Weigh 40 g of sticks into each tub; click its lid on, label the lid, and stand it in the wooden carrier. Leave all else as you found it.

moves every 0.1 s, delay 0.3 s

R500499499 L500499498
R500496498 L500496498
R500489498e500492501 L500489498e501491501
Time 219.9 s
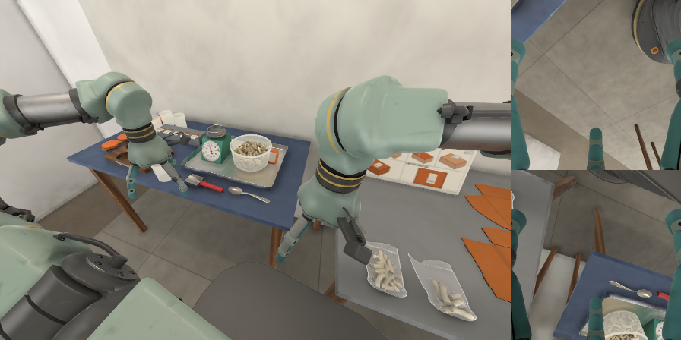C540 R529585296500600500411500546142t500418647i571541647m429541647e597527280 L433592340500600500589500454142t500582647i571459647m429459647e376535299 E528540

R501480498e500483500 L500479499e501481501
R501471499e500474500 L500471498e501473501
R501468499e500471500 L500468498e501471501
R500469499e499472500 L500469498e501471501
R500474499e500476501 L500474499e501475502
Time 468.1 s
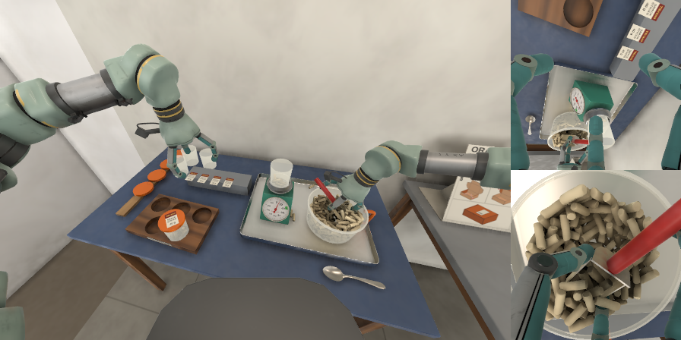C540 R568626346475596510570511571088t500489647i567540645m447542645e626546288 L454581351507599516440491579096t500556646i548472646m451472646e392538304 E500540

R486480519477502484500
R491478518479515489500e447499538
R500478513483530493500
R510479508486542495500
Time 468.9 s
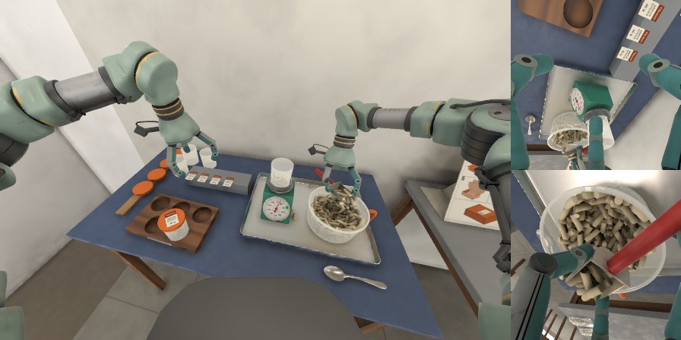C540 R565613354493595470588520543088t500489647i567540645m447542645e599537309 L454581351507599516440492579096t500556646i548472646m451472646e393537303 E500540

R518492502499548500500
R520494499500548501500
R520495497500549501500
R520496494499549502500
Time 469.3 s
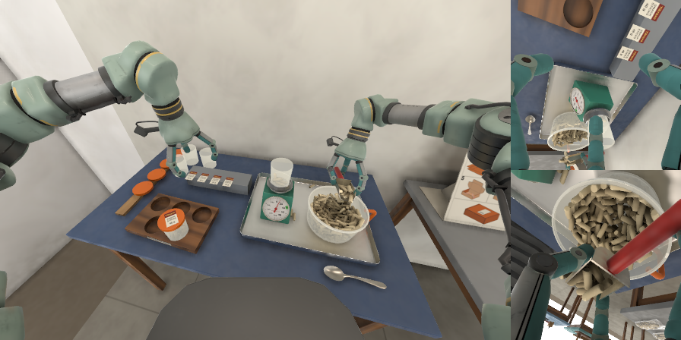C540 R570608356478592468597519487088t500489647i567540645m447542645e602539308 L454580351507599516440491579096t500556646i548472646m451472646e393537304 E500540

R519496492498549502500
R519496490498549503500e535504462
R518495490498546503500
R512496492499533503500
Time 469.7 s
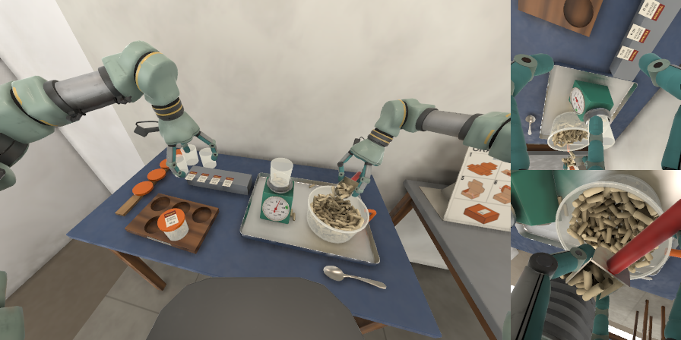C540 R577607357462592488570520431088t500489647i567540645m447542645e616541298 L454580351507599516440491579096t500556646i548472646m451472646e392537304 E500540

hold
hold
hold
hold
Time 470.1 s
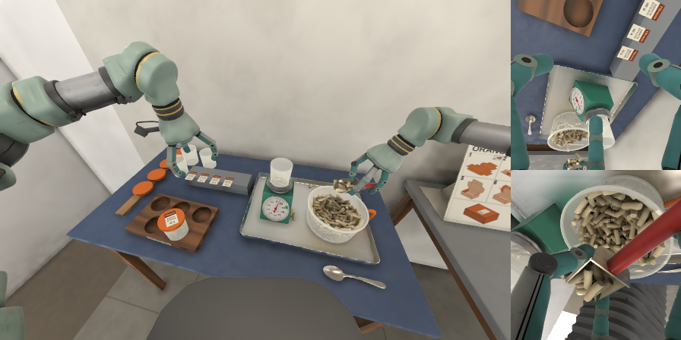C540 R582606355457590506529520406088t500489647i567540645m447542645e627542284 L454580351507598516440491579096t500556646i548472646m451472646e392537304 E500540

hold
hold
hold
hold
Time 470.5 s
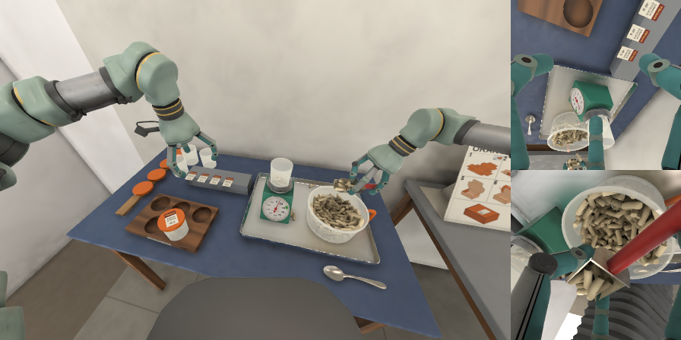C540 R583606355457590507527520406088t500489647i567540645m447542645e628543283 L454581351507599516440491579096t500556646i548472646m451472646e392537304 E500540

hold
hold
hold
hold
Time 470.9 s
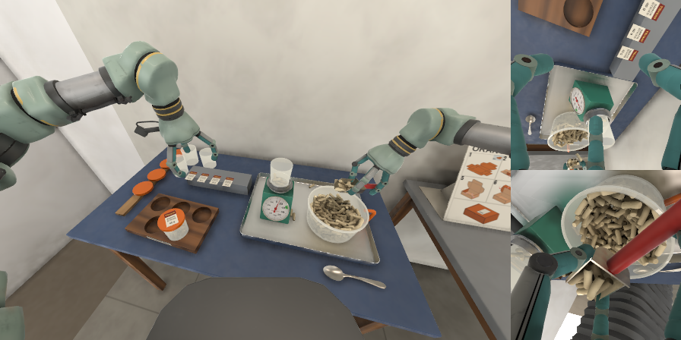C540 R583606355457590507527520406088t500489647i567540645m447542645e628543283 L454580351507599516440491579096t500556646i548472646m451472646e392537304 E500540

hold
hold
hold
hold
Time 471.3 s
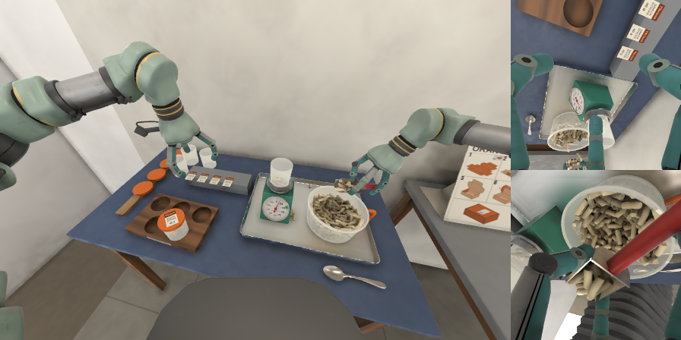C540 R583606355457590507527520406088t500489647i567540645m447542645e628543283 L454580351507599516440491579096t500556646i548472646m451472646e392537304 E500540

hold
hold
hold
hold
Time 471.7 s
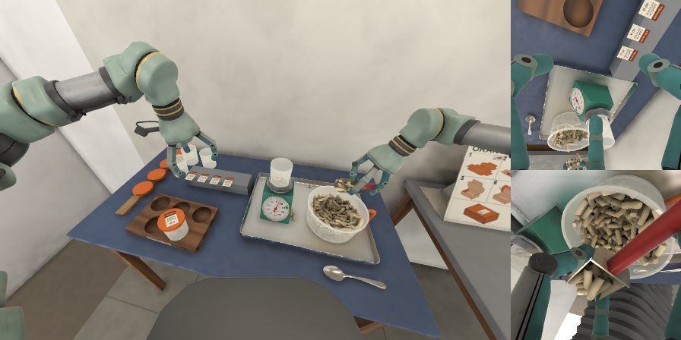C540 R583606355457590507527520406088t500489647i567540645m447542645e628543283 L454580351507599516440491579096t500556646i548472646m451472646e392537304 E500540

hold
hold
hold
hold
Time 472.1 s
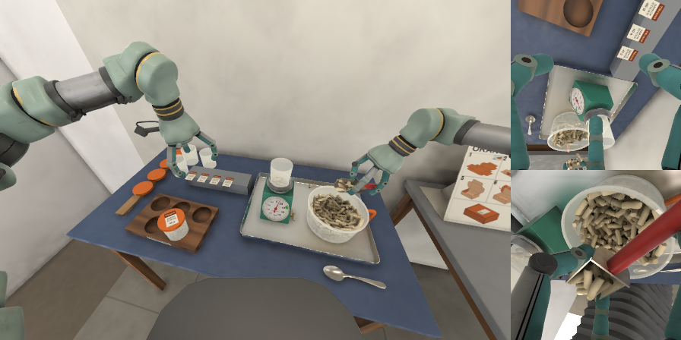C540 R583606355457590507527520406088t500489647i567540645m447542645e628543283 L454580351507599516440491579096t500556646i548472646m451472646e392537304 E500540

hold
hold
R487493506500499499500
R474488514
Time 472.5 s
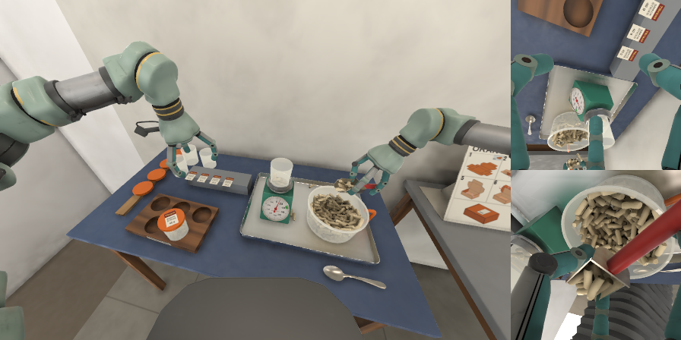C540 R583606355457590507527520406088t500489647i567540645m447542645e628543283 L454580351507599516440491579096t500556646i548472646m451472646e392537304 E500540

R457482524500497499500
R449480529500496499500
R443477532500495500500
R442477532500495500500
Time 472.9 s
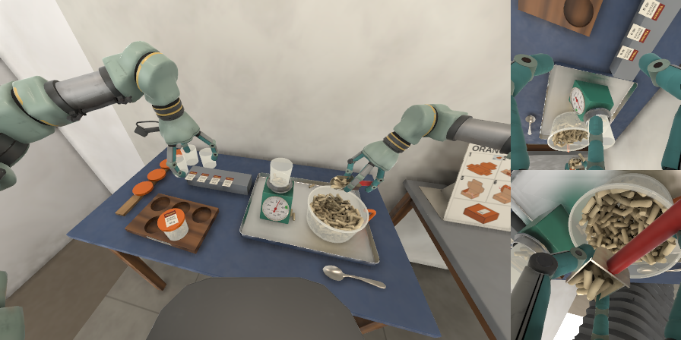C540 R578604358457590506528520406088t500489647i567540645m447542645e626542286 L454580351507599516440491579096t500556646i548472646m451472646e392537304 E500540

R442476532500496500500
R443477531500496499500
R448478528501496499500
R456481523501496498500
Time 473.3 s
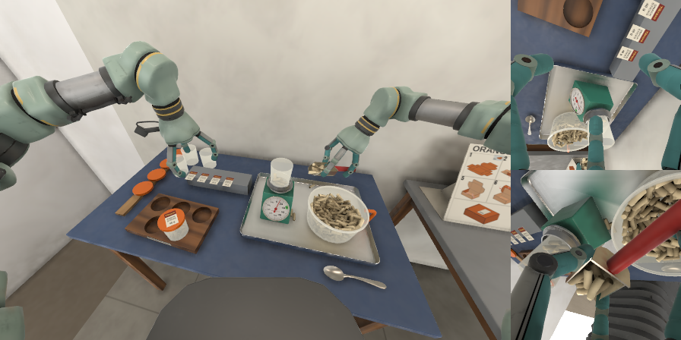C540 R559597368457590503533519408088t500489647i567540645m447542645e613538299 L454581351507599516440491579096t500556646i548472646m451472646e393537304 E500540

R466483514505495487500
R475484505509494475500
R481483498513495465500
R484484494514497462500e447454498
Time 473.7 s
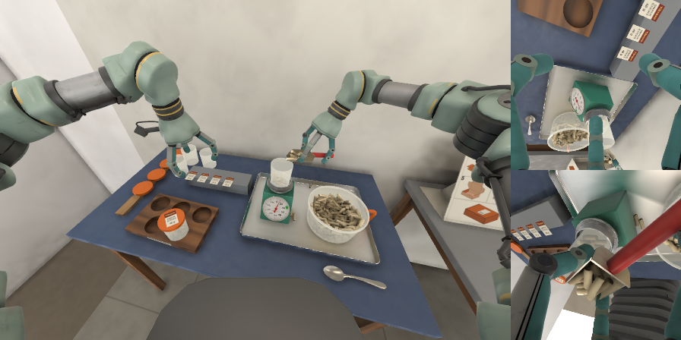C540 R543590378459591501538519409088t500489647i567540645m447542645e596534310 L454581351507599516440491579096t500556646i548472646m451472646e393537304 E500540

R486484494514499462500e443457496
R488485494514500463500e442467497
R491487496512500468500e450480499
R493489496510500473500e457489500
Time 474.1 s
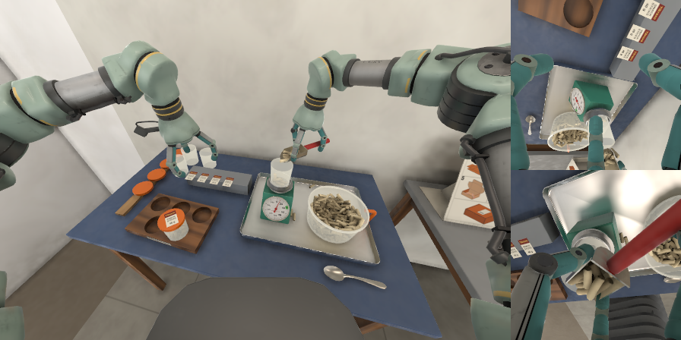C540 R537586378495599513549514414088t500489647i567540645m447542645e581522312 L454580351507599516440491579096t500556646i548472646m451472646e393537304 E500540

R494491496508500478500e464495501
R493491495507500481500e468499502
R492492495507500482500
R491492495507500483500
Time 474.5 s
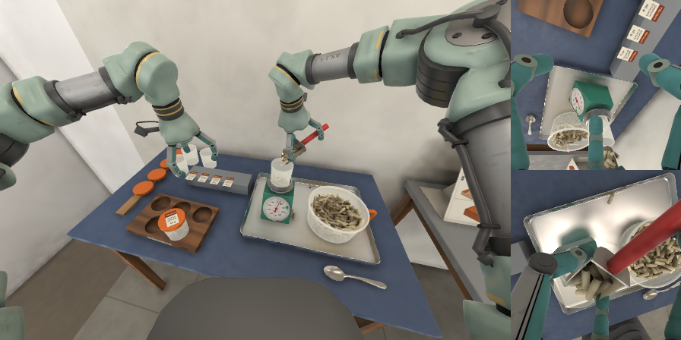C540 R535582378531591527553507416088t500489647i567540645m447542645e565512310 L454581351507599516440492579096t500556646i548472646m451472646e393537304 E500540

R494494496505500488500e475502501
Re487503502
R501499498500500498500
hold
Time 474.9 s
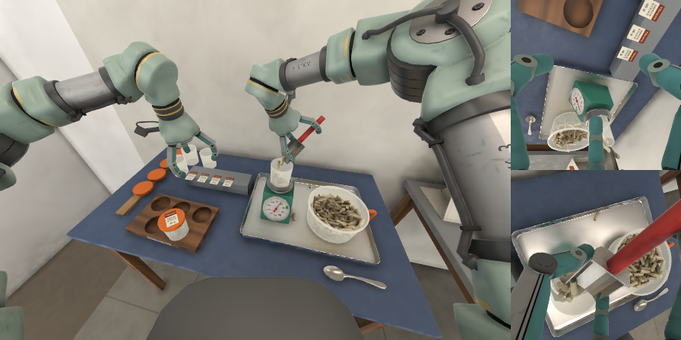C540 R532579377549580534554502416088t500489647i567540645m447542645e553510310 L454581351507599516440491579096t500556646i548472646m451472646e393537304 E500540

hold
hold
hold
hold
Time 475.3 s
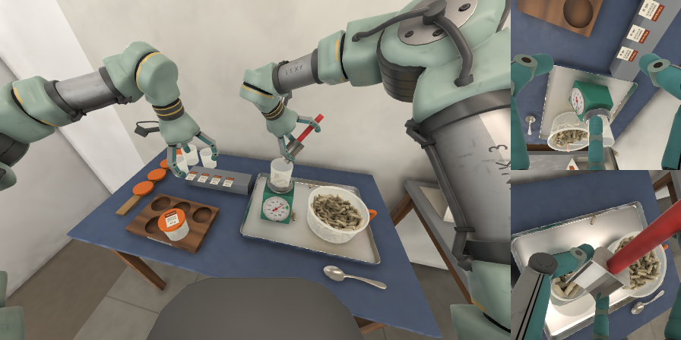C540 R532579377552578535554501416088t500489647i567540645m447542645e550510310 L454581351507599516440491579096t500556646i548472646m451472646e393537304 E500540

hold
hold
R503499499
hold
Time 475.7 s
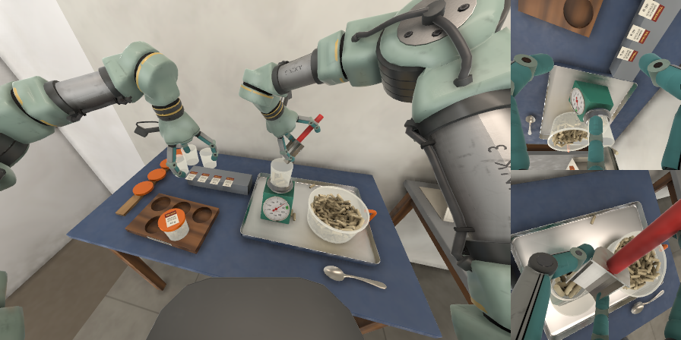C540 R532579377552578535554501416088t500489647i567540645m447542645e550510310 L454581351507598516440491579096t500556646i548472646m451472646e393537304 E500540

hold
hold
hold
hold
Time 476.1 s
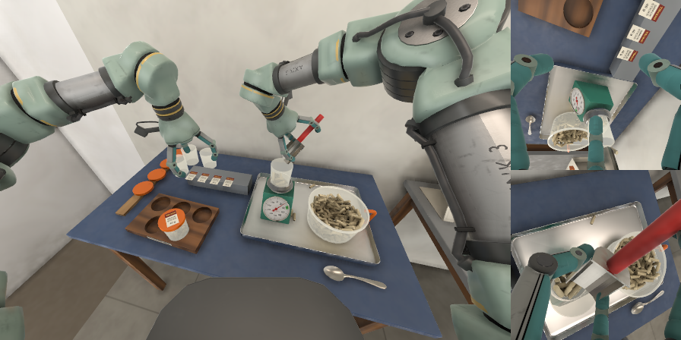C540 R532579377552578535554501416088t500489647i567540645m447542645e551510310 L454581351507598516440491579096t500556646i548472646m451472646e393537304 E500540

hold
hold
hold
hold
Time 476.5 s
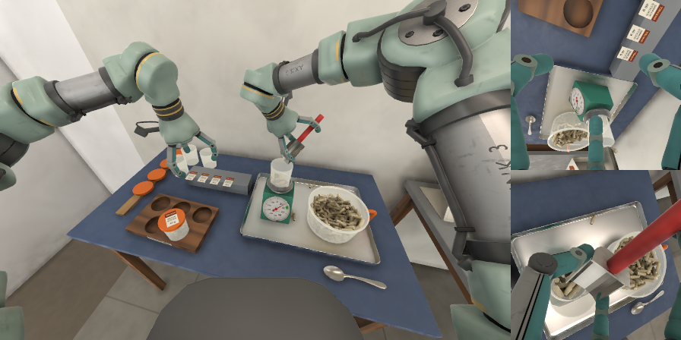C540 R532579377552578535554501416088t500489647i567540645m447542645e551510310 L454581351507598516440491579096t500556646i548472646m451472646e393537304 E500540

hold
hold
hold
hold
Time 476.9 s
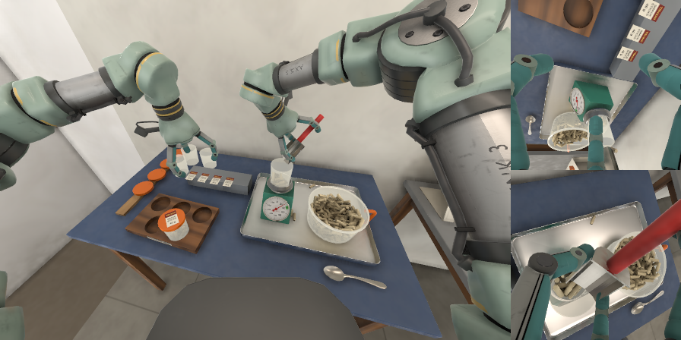C540 R532579377552578535554501416088t500489647i567540645m447542645e551510310 L454581351507598516440491579096t500556646i548472646m451472646e393537304 E500540

hold
hold
hold
hold
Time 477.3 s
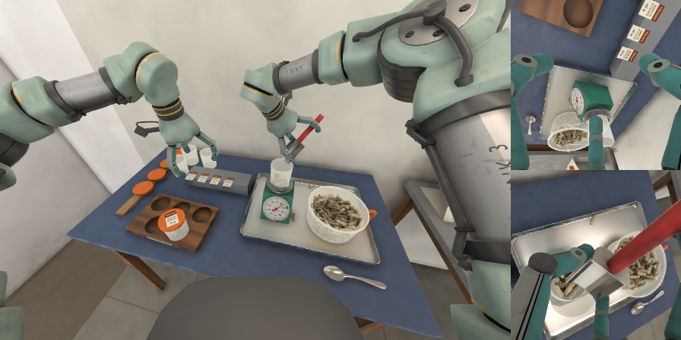C540 R532579377552578535554501416088t500489647i567540645m447542645e551510310 L454581351507598516440491579096t500556646i548472646m451472646e393537304 E500540

hold
hold
hold
hold
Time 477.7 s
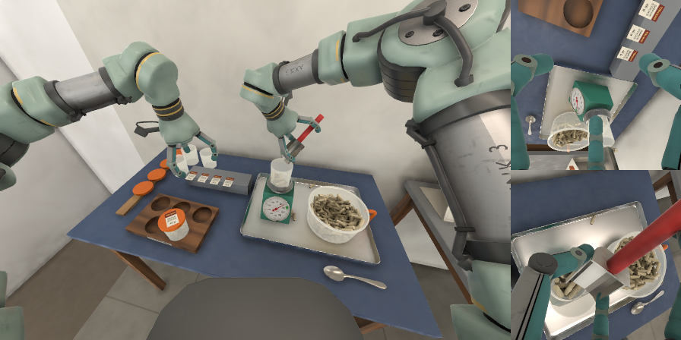C540 R532579377552578535554501416088t500489647i567540645m447542645e551510310 L454581351507598516440491579096t500556646i548472646m451472646e393537304 E500540

hold
hold
hold
hold
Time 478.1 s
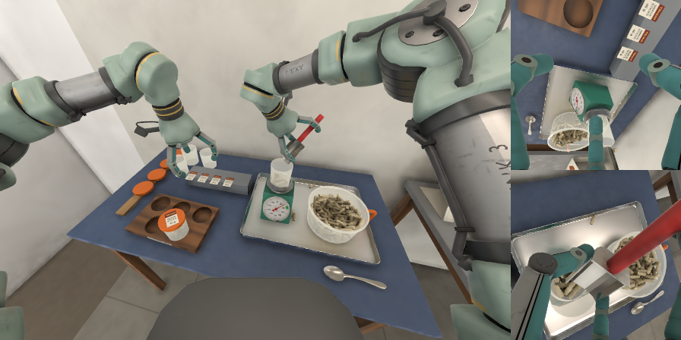C540 R532579377552578535554501416088t500489647i567540645m447542645e551510310 L454581351507598516440491579096t500556646i548472646m451472646e393537304 E500540

hold
hold
hold
hold
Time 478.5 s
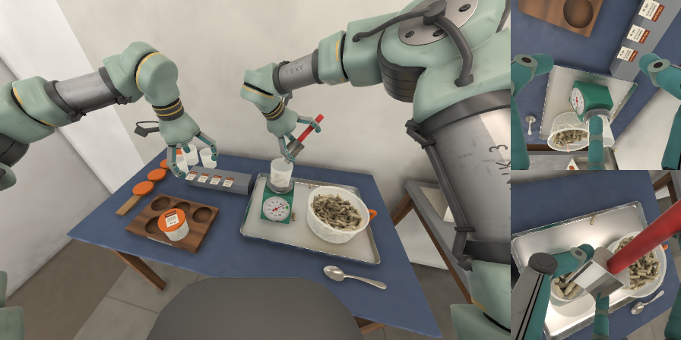C540 R532579377552578535554501416088t500489647i567540645m447542645e551510310 L454581351507598516440491579096t500556646i548472646m451472646e393537304 E500540

hold
hold
R503483496
R507471493500501500500
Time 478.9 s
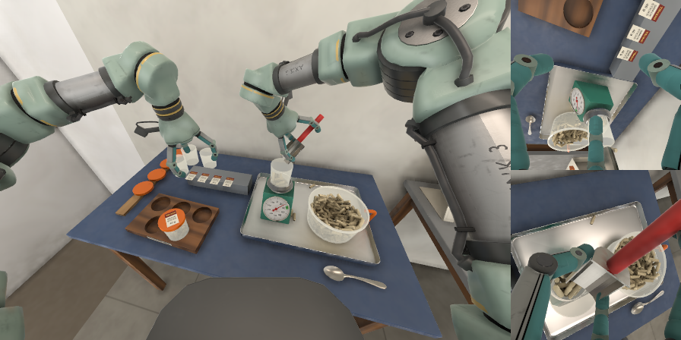C540 R532579377552578535554501416088t500489647i567540645m447542645e551510310 L454581351507598516440491579096t500556646i548472646m451472646e393537304 E500540

R519473484500510500500e510490493
R532491473500520499500e516499499
R544512464500529499500e522506504
R550524459500533498500e529512507
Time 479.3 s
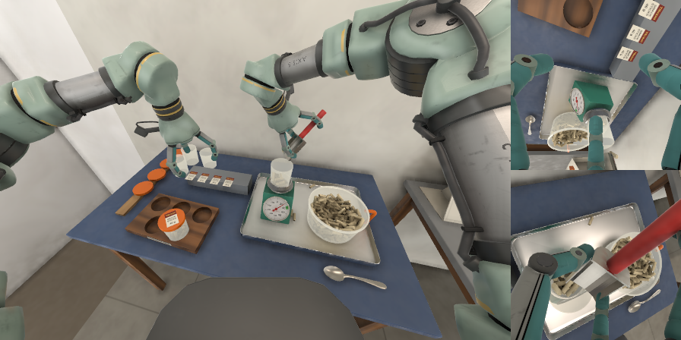C540 R533573376552578534554501416088t500489647i567540645m447542645e551508308 L454581351507599516440492579096t500556646i548472646m451472646e393537304 E500540

R553529457500535498500e535517509
R554531455500535498500
R554531455500534499500
R554531455499534499500e547525504
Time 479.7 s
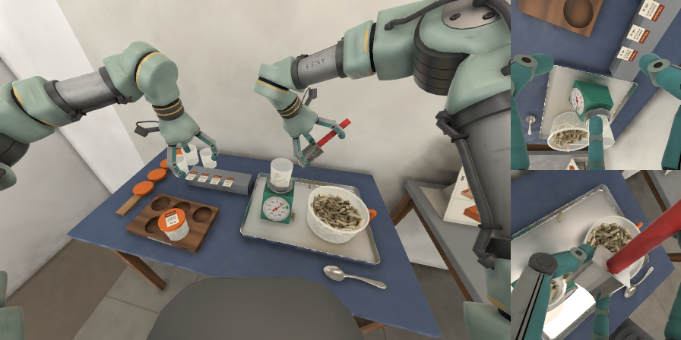C540 R547577364561577516524501403088t500489647i567540645m447542645e559508308 L454581351507598516440491579096t500556646i548472646m451472646e393537304 E500540

R554531455499534499500e551529502
R555532456499534498500
R555532456499534498500
R554531456499533498500
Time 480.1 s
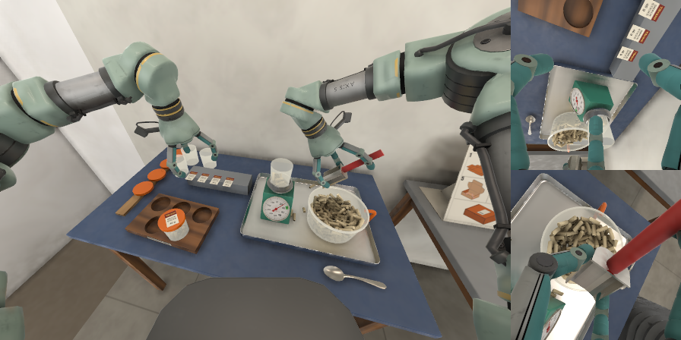C540 R566588348564576490484501401088t500489647i567540645m447542645e574514310 L454581351507598516440491579096t500556646i548472646m451472646e393537304 E500540

R548527460500530499500
R539525467500525499500
R521530484500516499500
R505539500
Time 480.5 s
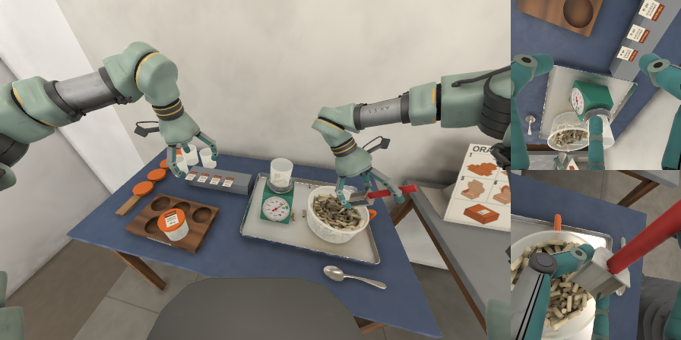C540 R584599333556575465447501415088t500489647i567540645m447542645e592523307 L454581351507599516440491579096t500556646i548472646m451472646e393537304 E500540

R493545512
R488545515499500500500
R486537516497500498500
R486529515495500497500e471532523
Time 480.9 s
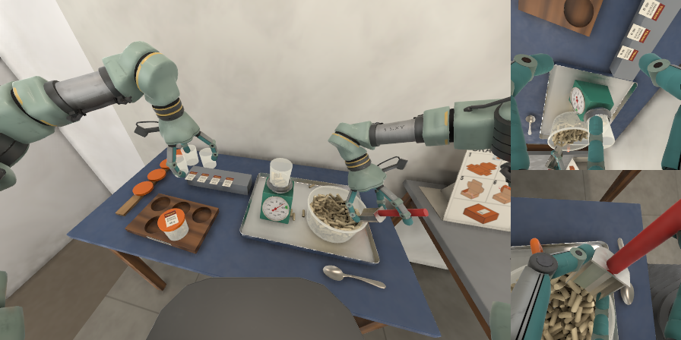C540 R591611328550575455432501427088t500489647i567540645m447542645e602532306 L454580351507598516440491579096t500556646i548472646m451472646e392537304 E500540

R489524512498500498500e481531516
R492523508503500502500
R494521507507500504500
R493518508508499505500
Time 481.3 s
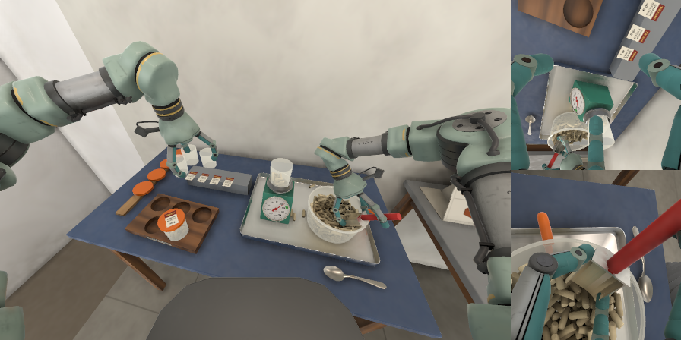C540 R587622333551572453432500427088t500489647i567540645m447542645e595543313 L454581351507599516440491579096t500556646i548472646m451472646e393537304 E500540

R490512513506499504500
R487507517504500503500
R486502518505500503500
R487500516507500505500
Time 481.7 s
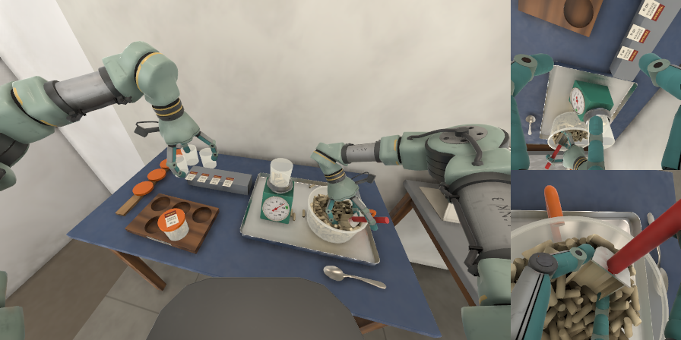C540 R584630337548576457432502427088t500489647i567540644m447542645e595551315 L454580351507598516440491579096t500556646i548472646m451472646e393537304 E500540

R489498514510499506500
R491496513511500507500
R490493513511500507500
R491491513510500507500
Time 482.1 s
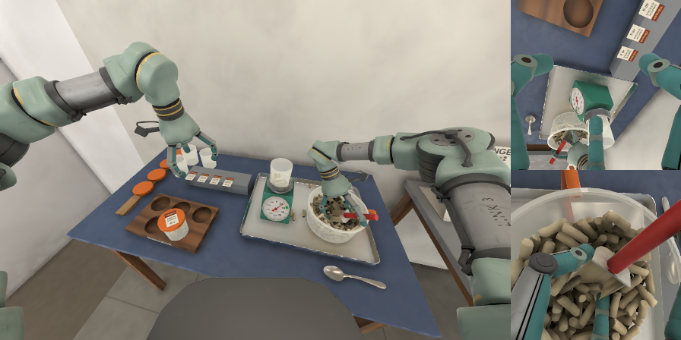C540 R580632343545581461432503427088t500489647i567540644m447542645e593553316 L454581351507599516440491579096t500556646i548472646m451472646e393537304 E500540

R492488511510500507500
R494487508511500507500
R497485503512500508500
R500484499514500509500
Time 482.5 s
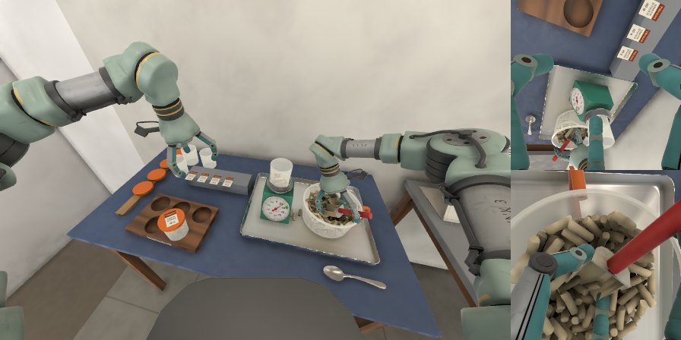C540 R576631347538588471432506427088t500489647i567540644m447542645e596552314 L454581351507599516440491579096t500556646i548472646m451472646e392537304 E500540

R503483494516500511500
R505482491518500513500
R508482488520500515500
R510482485521500516500
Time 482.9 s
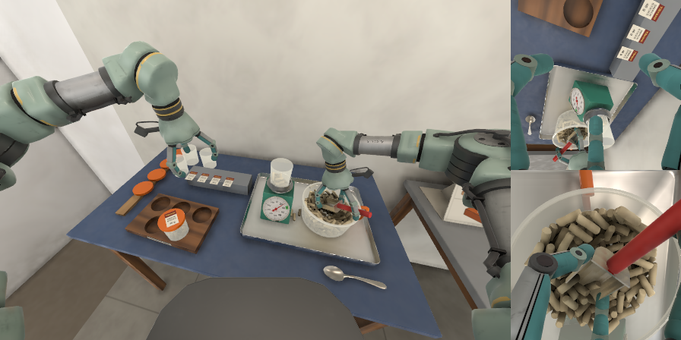C540 R575626349530594484431510428088t500489647i567540645m447542645e603550310 L454581351507599516440491579096t500556646i548472646m451472646e393537304 E500540

R513483481524500517500
R514483480524498517500
R511480491519485517500
R507476507513469514500
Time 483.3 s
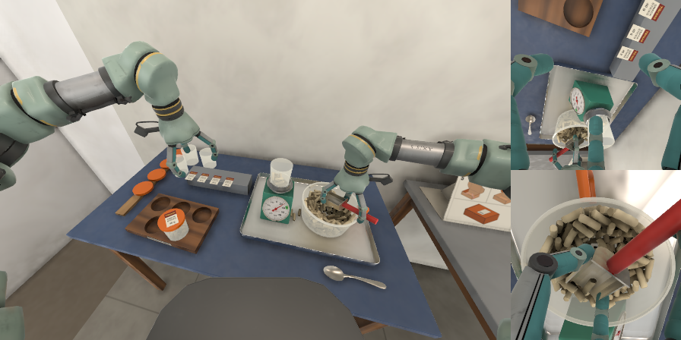C540 R577621346513599507429515431088t500489647i567540645m447542645e619551297 L454581351507599516440491579096t500556646i548472646m451472646e392537304 E500540

R503474520509457512500
R501476525508453510500
R500480524505452509500
R499483522504451507500
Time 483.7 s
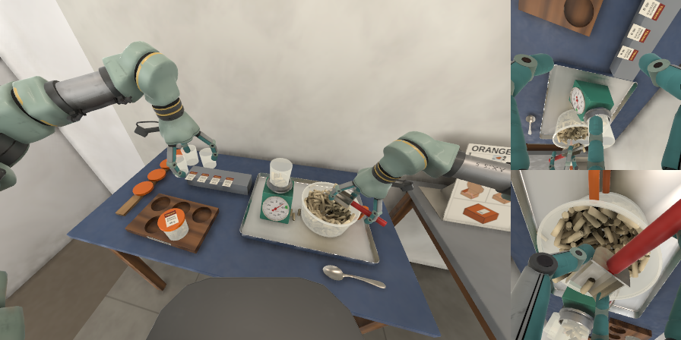C540 R580614346490595528442517421088t500489647i567540645m447542645e633555279 L454580352507598516440491579096t500556646i548472646m451472646e392537305 E500540

R498487520502450506500
R497490518501452505500
R497493512501466503500
hold
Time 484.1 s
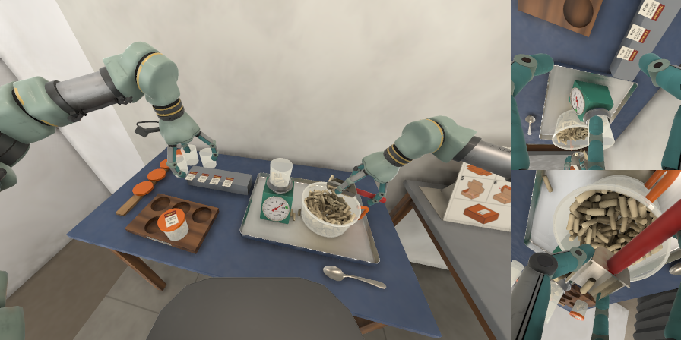C540 R580608353466592521491519402088t500489647i567540645m447542645e634555278 L454581352507599516440491579096t500556646i548472646m451472646e392537304 E500540

R498497500501494500500
hold
hold
hold
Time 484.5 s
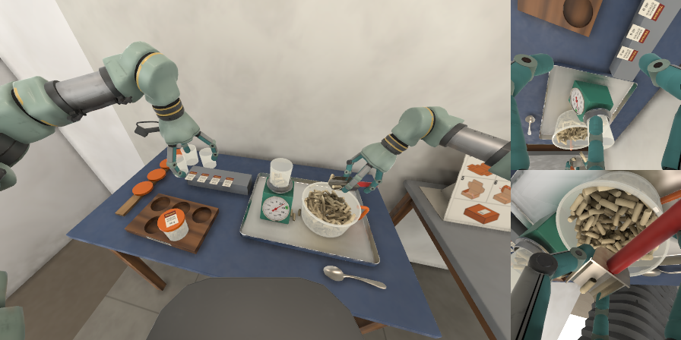C540 R579606357457590507526520405088t500489647i567540645m447542645e628554286 L454581351507599516440491579096t500556646i548472646m451472646e392537304 E500540

hold
hold
hold
R498498499
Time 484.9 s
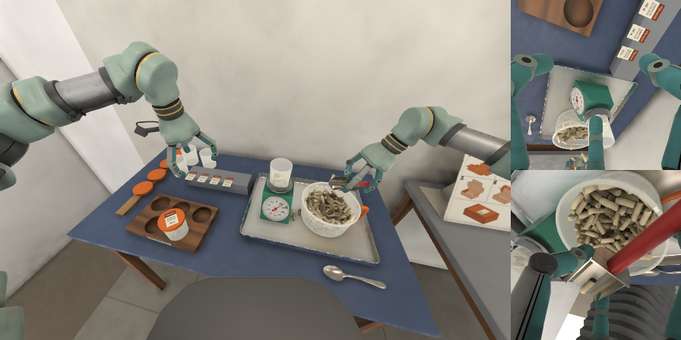C540 R579606357457590507527520406088t500489647i567540645m447542645e628554286 L454580351507598516440491579096t500556646i548472646m451472646e392537304 E500540

hold
hold
hold
hold
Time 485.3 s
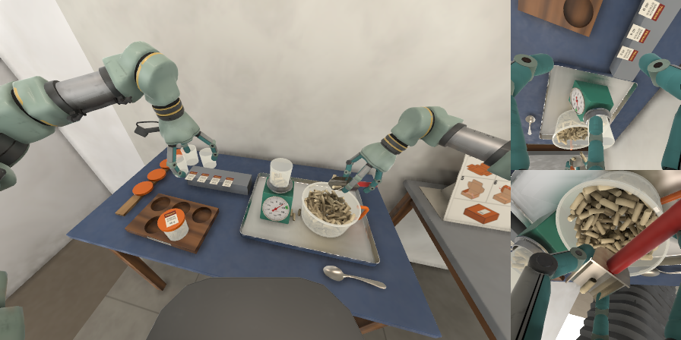C540 R579606357457590507527520406088t500489647i567540645m447542645e628554286 L454581351507599516440491579096t500556646i548472646m451472646e392537304 E500540

hold
hold
hold
hold
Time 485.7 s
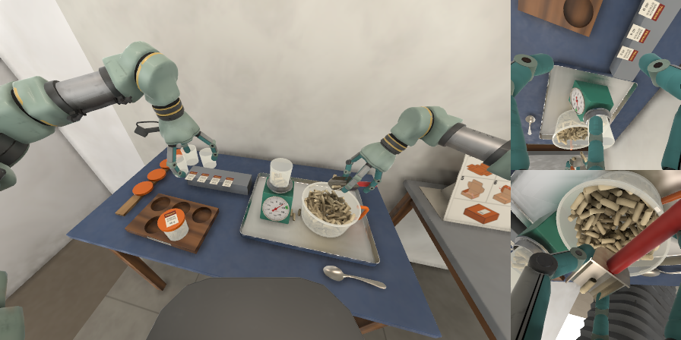C540 R579606357457590507527520406088t500489647i567540645m447542645e628554286 L454581351507599516440491579096t500556646i548472646m451472646e392537304 E500540

hold
hold
hold
hold
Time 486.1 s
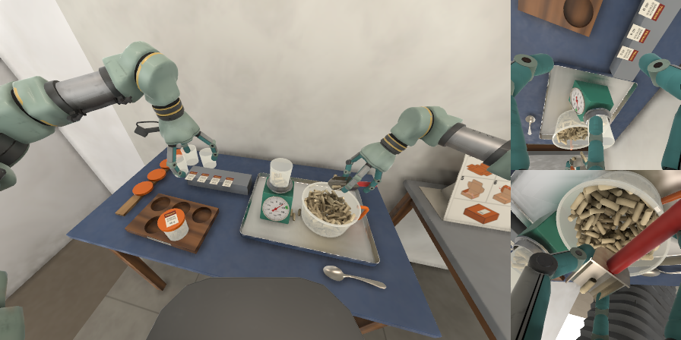C540 R579606357457590507527520406088t500489647i567540645m447542645e628554286 L454581351507599516440491579096t500556646i548472646m451472646e392537304 E500540

hold
hold
hold
hold
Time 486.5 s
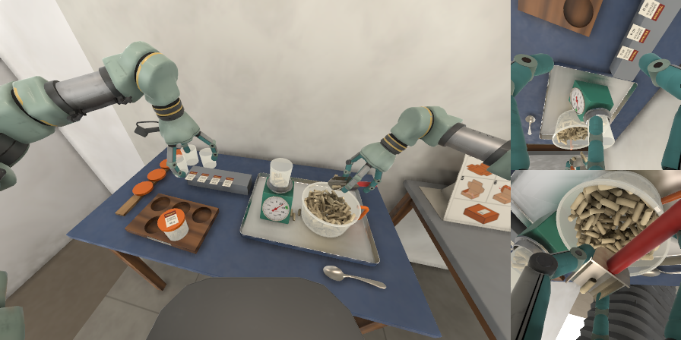C540 R579606357457590507527520406088t500489647i567540645m447542645e628554286 L454581351507599516440491579096t500556646i548472646m451472646e392537304 E500540

hold
hold
hold
hold
